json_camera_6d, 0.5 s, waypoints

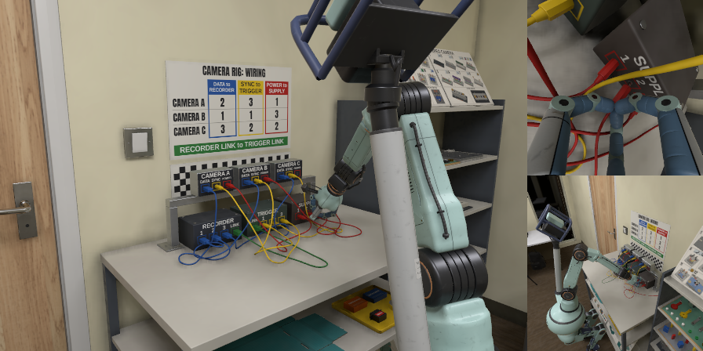R 180 142 1389, -33 64 69, 56 -45 69, 2, tips 0 -10 132, 8 4 130, -6 6 133. Base. Camera 1296, 0 -98 -20
{"arm": {"position": [0.180, 0.142, 1.389], "rotation": [-0.757, -0.619, 0.208, 0.561, -0.454, 0.692], "gripper": 0.002, "thumb": [0.000, -0.010, 0.132], "index": [0.008, 0.004, 0.130], "middle": [-0.006, 0.006, 0.133]}, "base": [0.000, 0.000, 0.000]}

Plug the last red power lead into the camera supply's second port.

{"arm": {"position": [0.177, 0.144, 1.396], "rotation": [-0.757, -0.619, 0.207, 0.561, -0.455, 0.692], "gripper": 0.000, "thumb": [0.000, -0.006, 0.129], "index": [0.007, 0.004, 0.130], "middle": [-0.001, 0.001, 0.129]}, "base": [0.000, 0.000, 0.000]}
